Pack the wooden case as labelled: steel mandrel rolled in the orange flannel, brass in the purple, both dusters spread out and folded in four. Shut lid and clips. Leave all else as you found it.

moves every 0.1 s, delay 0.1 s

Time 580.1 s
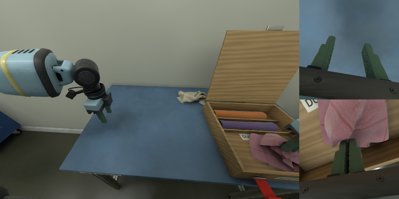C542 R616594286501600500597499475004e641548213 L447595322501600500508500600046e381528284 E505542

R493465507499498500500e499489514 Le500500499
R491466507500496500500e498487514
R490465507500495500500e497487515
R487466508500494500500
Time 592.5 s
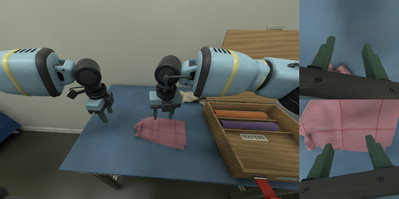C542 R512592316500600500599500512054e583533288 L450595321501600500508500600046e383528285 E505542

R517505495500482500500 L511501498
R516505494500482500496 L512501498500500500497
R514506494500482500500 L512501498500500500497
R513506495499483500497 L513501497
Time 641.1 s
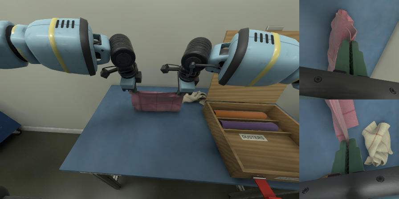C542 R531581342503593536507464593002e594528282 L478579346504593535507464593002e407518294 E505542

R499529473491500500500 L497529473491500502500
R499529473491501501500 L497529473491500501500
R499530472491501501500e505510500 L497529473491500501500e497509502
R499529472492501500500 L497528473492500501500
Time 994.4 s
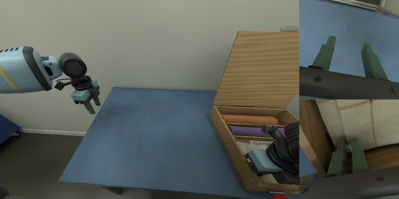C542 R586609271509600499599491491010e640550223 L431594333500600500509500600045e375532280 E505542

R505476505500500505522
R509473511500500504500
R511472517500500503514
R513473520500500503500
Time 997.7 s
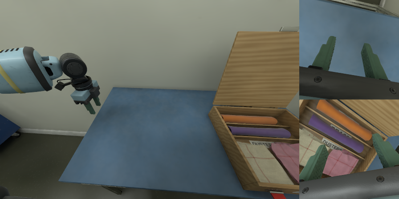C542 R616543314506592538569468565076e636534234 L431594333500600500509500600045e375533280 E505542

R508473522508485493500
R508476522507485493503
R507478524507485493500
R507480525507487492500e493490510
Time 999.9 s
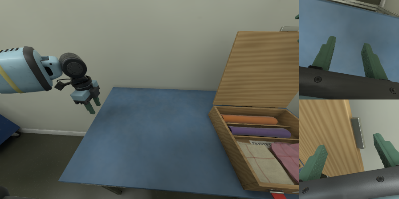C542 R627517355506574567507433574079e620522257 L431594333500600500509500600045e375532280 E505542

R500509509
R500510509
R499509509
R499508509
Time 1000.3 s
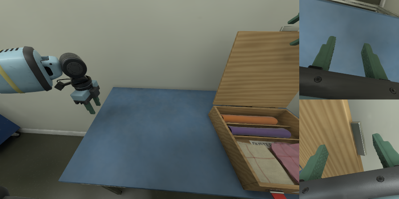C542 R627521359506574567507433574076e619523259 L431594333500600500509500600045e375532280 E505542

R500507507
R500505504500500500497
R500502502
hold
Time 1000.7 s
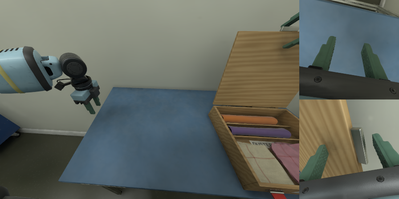C542 R627524362506574567507433574073e618524261 L431594333500600500509500600045e375532280 E505542

hold
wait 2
R500499499500500500497
R500499498501500500491
R500499498
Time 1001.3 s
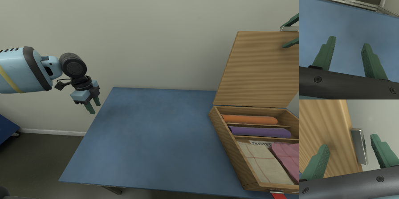C542 R627524362506574567507433574064e618524261 L431594333500600500509500600045e375532280 E505542

R500500497500500500494
R500499495500500500500
R499498494501500500500
R499498492
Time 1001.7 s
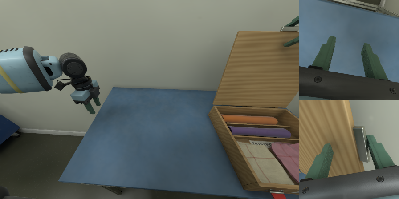C542 R626523360506573568507432573058e620525259 L431594333500600500509500600045e375532280 E505542

R499498491501500500496
R500497490
R500498489501500500500
R500498488
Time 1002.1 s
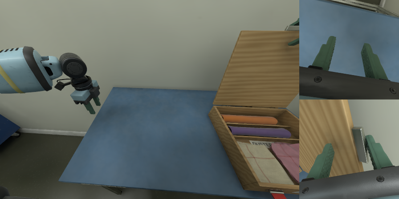C542 R626522357506572569507431572054e623526256 L431594333500600500509500600045e375532280 E505542

R499498488501500500497
R499499488502500500500
R499500489
R500500491501500500500
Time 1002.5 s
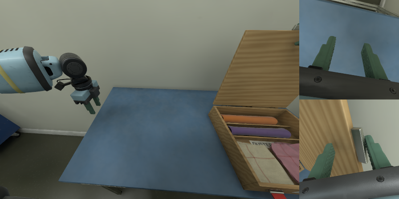C542 R626521351506570571506429570052e626527251 L431594333500600500509500600045e375532280 E505542

R500500493
hold
hold
hold
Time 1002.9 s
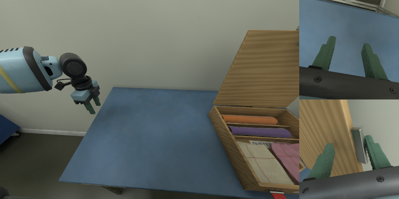C542 R626521349506569572506428569051e628528249 L431594333500600500509500600045e375532280 E505542

R500500497
R499499493500500500497e503499493
R499499488501500500500e506499489
R499500485501500500497
R499500482501500500500
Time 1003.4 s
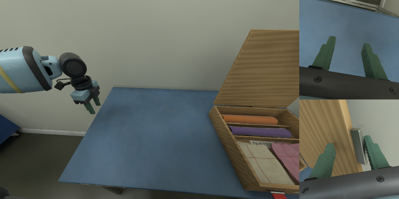C542 R625520346507569572506428569049e630528246 L431594332500600500509500600045e375532280 E505542

R498501480501500500500
R498501479
R498501478501499501495
R498501477502499500500
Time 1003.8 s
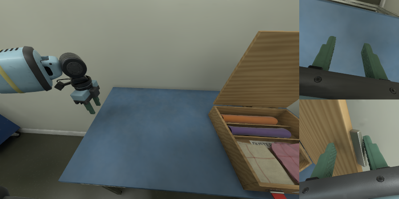C542 R624520336507568573506426567041e634531237 L431594333500600500509500600045e375532280 E505542

R498502476502500500497
R498503474502500500500
R498504473503500500500
R498506472
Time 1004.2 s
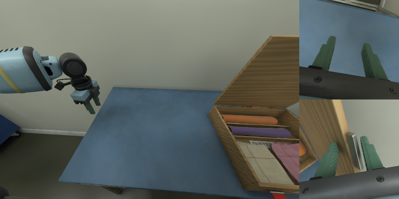C542 R623521327507566575506424565038e637534230 L431594333500600500509500600045e375532280 E505542

R498507472502500500496
R497509472503500500500
R497511471503500500497
R498512471502500500500
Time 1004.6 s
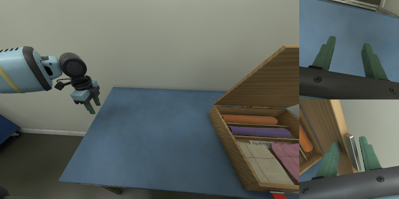C542 R622525313507562578506421562031e640542214 L431594333500600500509500600045e375532280 E505542

R498513472502500500500
R498514473502499500500
R498515474502499500495
R498516476502500501500
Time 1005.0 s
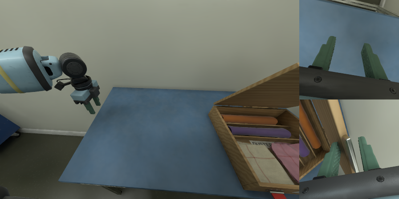C542 R621530302507560580505420559031e641546204 L431594333500600500509500600045e375532280 E505542

R498516478502500501500e496516473 Le500499500
R499514481502500500500
R499513484
R499511488501500500500
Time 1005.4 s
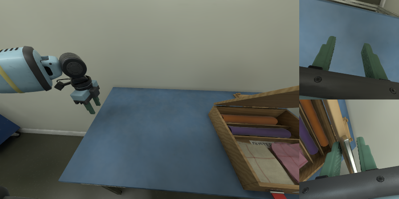C542 R620537292507557582505418557027e639553191 L431594333500600500509500600045e375532280 E505542

R499507492501500500497
R500504496
R500501499
hold
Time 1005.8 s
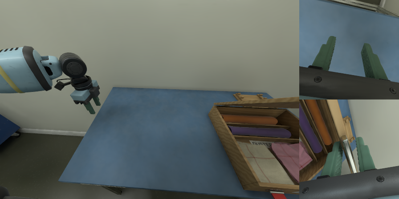C542 R620541288507556582505417556024e637556185 L431594333500600500509500600045e375532280 E505542

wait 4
R499499501
B499499500
R498500502 B499498500
R498500502 B499498500
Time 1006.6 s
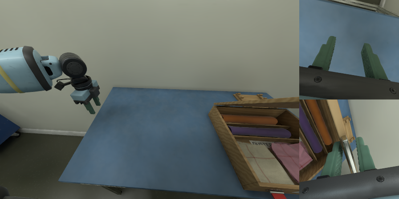C542 R620541288507556582505417556024e637555185 L431594332500600500509500600045e375532280 E505542

R498500502 B498497500
R497500503 B498497500
R497500503 B498497500
R496500503 B497496500
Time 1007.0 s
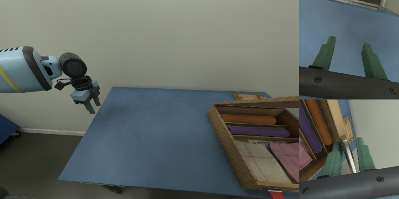C542 R618541289507556582505417556024e638555187 L431594333500600500509500600045e375532280 E505542

R495500504 B497495500
R495500504 B497495500
R495500505 B496495500
R495499505 B496494500
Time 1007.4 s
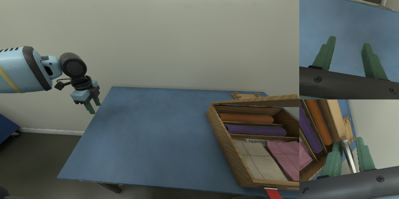C542 R617541290507556582505417556024e638554188 L431594333500600500509500600045e375532280 E505542

R494499505 B496493500
R494500506 B495493500
R493500506 B495493500
R492500506 B495492500
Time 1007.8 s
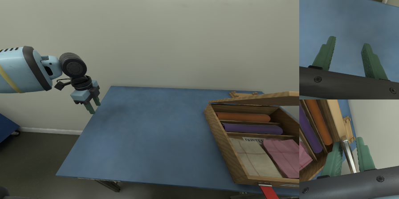C542 R614541293507556582505417556024e639552191 L431594332500600500509500600045e376532279 E505542

R492500507 B495492500
R492500507 B494492500
R492500507 B494491500
R491500507 B494490500
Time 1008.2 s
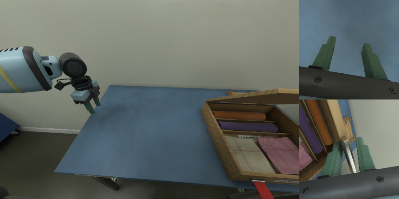C542 R611541295507556582505417556024e639551194 L431594332500600500509500600045e375532280 E505542

R491500508 B493490500
R491500508 B493490500
R490499508 B493490500
R489499508 B493489500
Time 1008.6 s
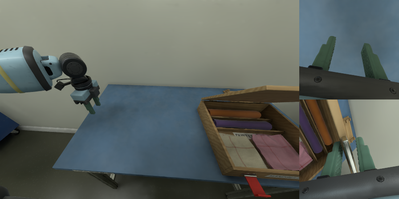C542 R607541298507556582505417556024e640549199 L431594333500600500509500600045e375532280 E505542

R489500509 B492488500
R489500509 B492488500
R489500509 B492488500
R488500509 B492488500
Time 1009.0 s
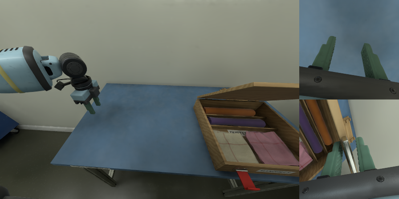C542 R602541302507556582505417556024e641546204 L431594333500600500509500600045e375532280 E505542

R488500510 B492488500
R488499510 B492488500
R487499510 B491487500
R487500510 B491487500
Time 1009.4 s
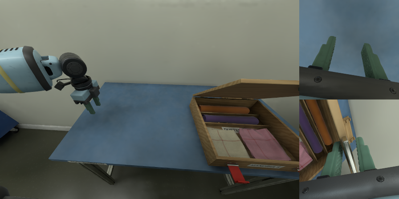C542 R597541306507556582505417556024e641544211 L431594333500600500509500600045e375532280 E505542

R488500510 B491486500
R487500510 B491486500
R487500511e496491517 B491486500
R487500511500501499500 B491486500
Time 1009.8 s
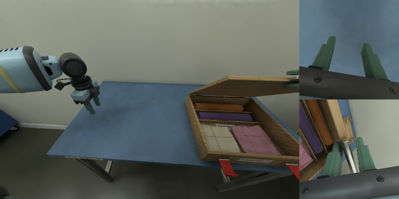C542 R591541311507556582505417556024e640541220 L431594333500600500509500600045e376532279 E505542

R487499511 B491486500
R487500511500500500500 B490486500
R486500511 B490486500
R486500510 B490486500
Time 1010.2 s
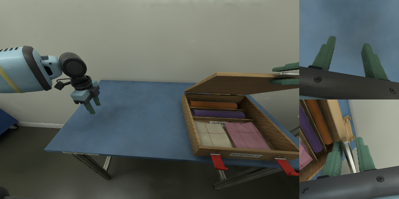C542 R585541315507556582505417556024e639537228 L431594332500600500509500600045e376532279 E505542

R486500511 B490485500
R486500511 B490485500
R486500511 B491485500
R486500511 B491485500
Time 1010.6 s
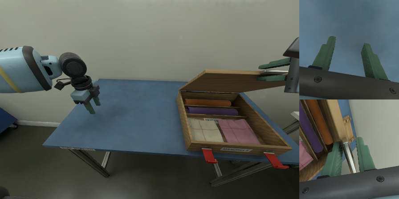C542 R579541320507556582505417556024e636535236 L431594332500600500509500600045e376532279 E505542

R486500512 B490485500
R486500511 B490486500
R486499511 B490486500
R486499511 B490485499
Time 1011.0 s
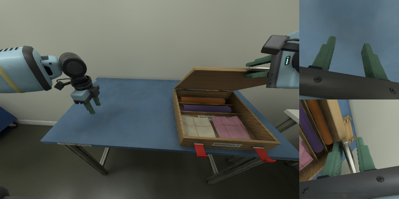C542 R574541324507556582506417556024e633533242 L431594332500600500509500600045e375532280 E505542

R486500511 B490485500
R487500511e491493514 B490485500
R487500511 B491486500
R486499511 B491486500
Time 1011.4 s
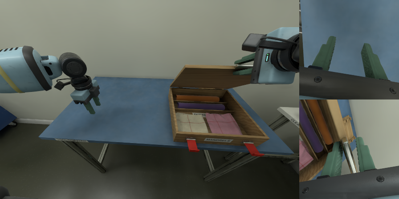C542 R567541330507556582506417556024e628531250 L431594333500600500509500600045e376532279 E505542

R486500511 B490486500
R487500511 B490486500
R487500509 B491486500
R487500510 B491486500
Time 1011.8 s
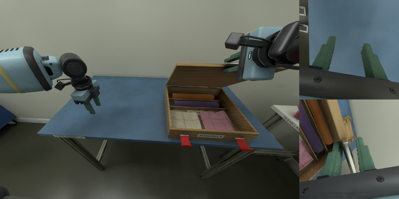C542 R562541334507556582506417556024e624530256 L431594333500600500509500600045e375532280 E505542

R487500511 B491486500
R488500510 B491487500
R488500509 B491487500
R488499509 B492487500
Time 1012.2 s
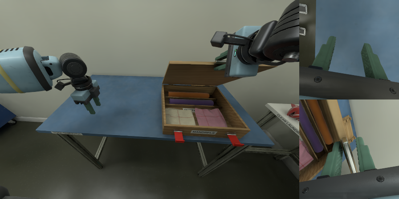C542 R556541338507556582506417556024e619528262 L431594333500600500509500600045e376532279 E505542

R488499510 B492488500
R489500510 B492488500
R489500509 B492488500
R489500508 B492488500
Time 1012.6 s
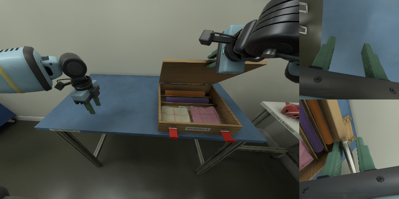C542 R551541343507557582506418556024e615528267 L431594333500600500509500600045e376532279 E505542

R489500508e488493508 B492489500
R489500508e489493507 B493489500
R490499508501500499500e490498508 B493489500
R491500508 B493490500
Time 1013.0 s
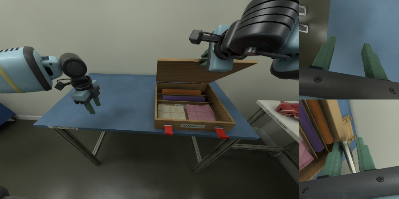C542 R547541346507557582506418556024e611526270 L431594333500600500509500600045e375532280 E505542

R491500508 B493490500
R491499508 B494490500
R491499507 B494491500
R492500507 B494492500
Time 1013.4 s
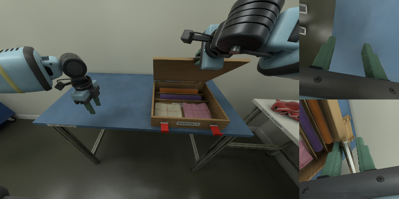C542 R542541349507556582505417556024e606526273 L431594333500600500509500600045e376532280 E505542

R492500506 B494492500
R492500506 B495492500
R493500506 B495492500
R494500505 B495493500
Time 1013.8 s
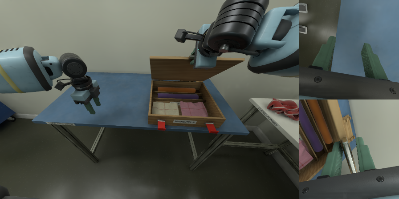C542 R539541352507556582505417556024e603526276 L431594333500600500509500600045e375532280 E505542

R494500505 B496493500
R494499505 B496494500
R495500505 B496494500
R495500504 B497495500
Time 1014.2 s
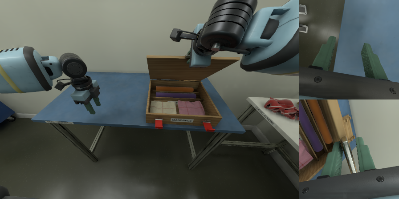C542 R536541354507556582505417556024e600525277 L431594333500600500509500600045e376532280 E505542

R496500503 B497496500
R496500504 B497496500
R496500503 B497496500
R497499502 B498497500
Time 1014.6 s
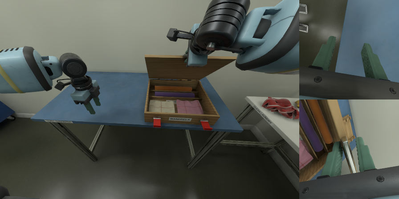C542 R535541355507556582505417556024e599525278 L431594333500600500509500600045e375532280 E505542

R498499502 B499497500
R498499503 B499498500
B499498500
R499500501
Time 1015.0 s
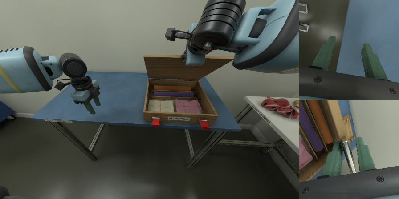C542 R534541356507556582505417556024e597525279 L431594333500600500509500600045e375532280 E505542

hold
hold
hold
R500503497
R501505494499500500497
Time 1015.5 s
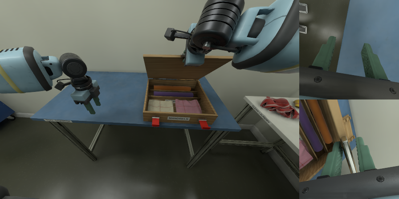C542 R534541356507556582505417556024e597525279 L431594333500600500509500600045e375532280 E505542

R501509491
R501512487
R501517484499499500500
R500519482
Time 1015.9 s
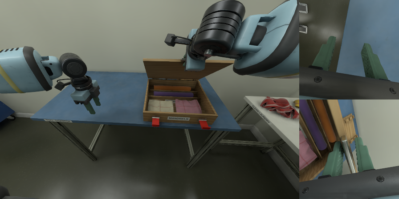C542 R534545352507557582505418557021e599527279 L431594333500600500509500600045e375532280 E505542

R499522480499500500500
R498524480499500500500
R498524481499500500500
R498524482498500500500
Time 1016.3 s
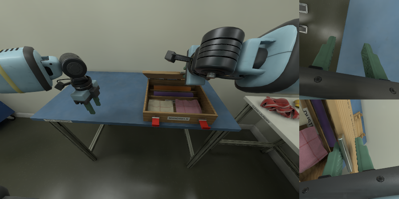C542 R533554344506558581505419558021e602531278 L431594333500600500509500600045e375532280 E505542

R499524484
R499525485499500500503
R499524487e502508501
R499523488
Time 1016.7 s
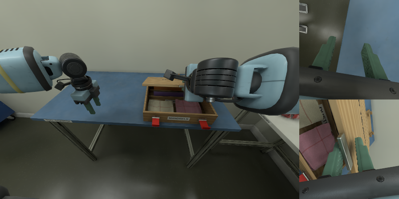C542 R533565337506560580505420559024e604536278 L431594333500600500509500600045e375532280 E505542

R499521490
R499521491
R499519493
R499516494
